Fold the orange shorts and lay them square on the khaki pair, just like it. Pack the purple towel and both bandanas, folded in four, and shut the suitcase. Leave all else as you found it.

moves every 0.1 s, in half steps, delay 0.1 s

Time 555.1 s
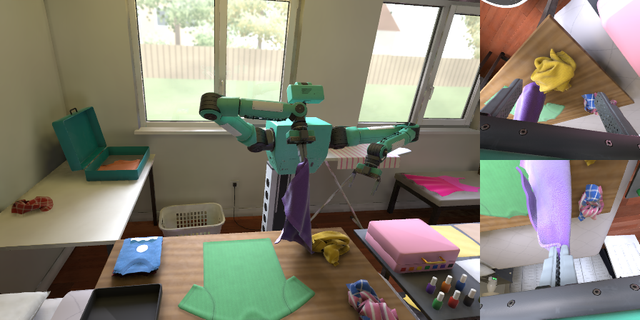C521 R569596501511581442598500518002e470551538 L657651543464588467568501427101e746593621

R501418488474500496500e499478522 L503488503492518510500
R501418488477500495500e499480522 L503488503492518510500
R500418490477500495500e500482520 L503486505491520512505
R500418490475500494500e500484516 L503486505491520512500
R500424490477500495500e503486515 L503488503492518510500
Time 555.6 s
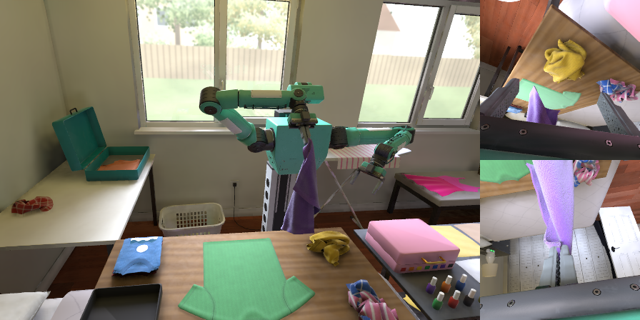C521 R570575497514566426598500518002e469546543 L658648543450580468555501416110e747599631

R499452494486500497500 L502492502
R498480498 L500496502498504502500
R498496502498500500500
L498498502500500500500
hold
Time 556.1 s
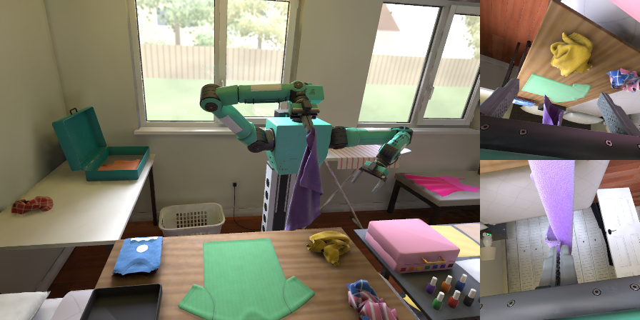C521 R570565495515558420598500518002e469544545 L659646544443576469547500412110e747601634

hold
hold
hold
hold
hold
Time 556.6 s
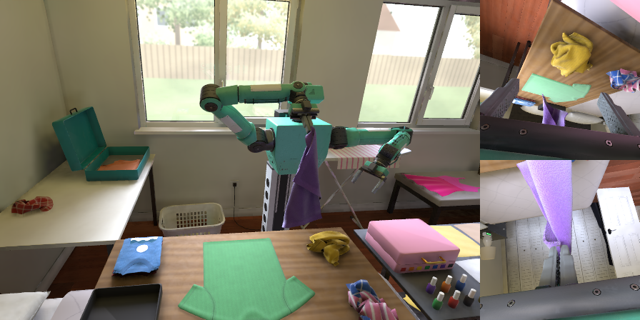C521 R570565496515557420598500518002e469544545 L659646544443576469547500412110e747601634

hold
hold
hold
hold
hold
